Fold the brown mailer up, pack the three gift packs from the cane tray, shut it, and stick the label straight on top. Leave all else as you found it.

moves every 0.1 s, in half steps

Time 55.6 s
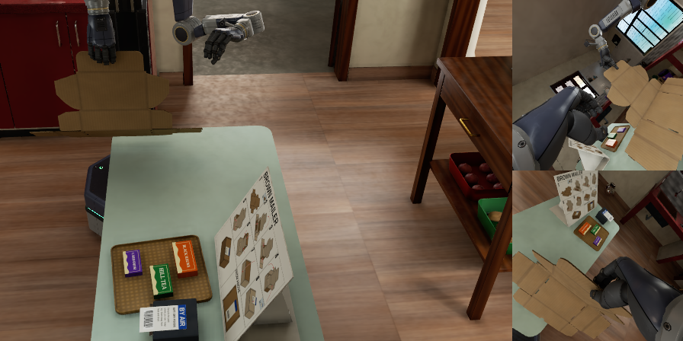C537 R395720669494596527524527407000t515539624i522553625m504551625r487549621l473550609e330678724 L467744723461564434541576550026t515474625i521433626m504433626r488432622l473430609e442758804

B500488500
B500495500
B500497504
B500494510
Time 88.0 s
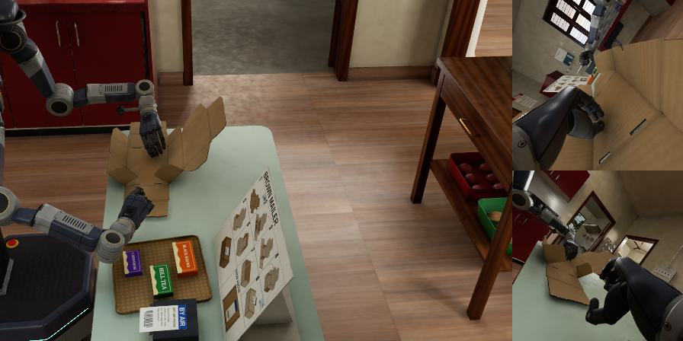C537 R423811605518569570517428567026t517519606i516576607m506543574r490540566l478539559e341773561 L419824696531586460502542591004t513462624i521443625m504443625r488442622l473440609e333796733

R504522526472490505500
R509544550445480510500
R512550558440478509500e551454488
R511550556441482508500e558452495
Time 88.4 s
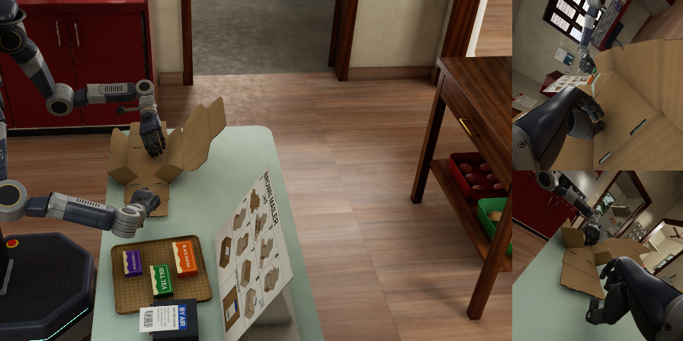C537 R424821613506591541510459591026t517519606i516576607m506543574r490540566l478539559e348767559 L419824696531586460502542591004t513462624i521443625m504443625r488442622l473440609e333796733

R508546546453486507500
R504540534469490505500
R501532522484494502500
R499522513493498500500
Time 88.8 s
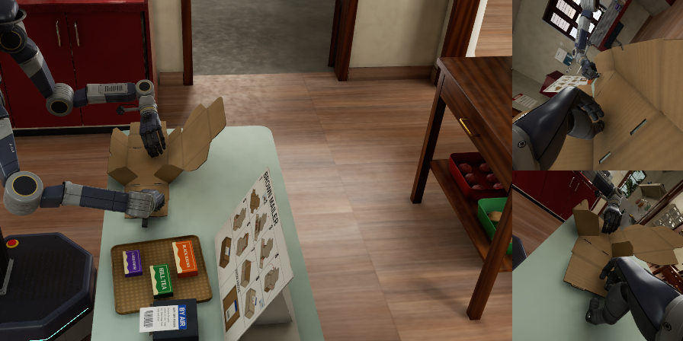C537 R425829619501598521504479598026t517519606i516576607m506543574r490540566l478539559e357762561 L419824696531586460502542591004t513462624i521443625m504443625r488442622l473440609e333796733

R498512514
R497510520 Lt511522503
R498508521t500499501
R495506521
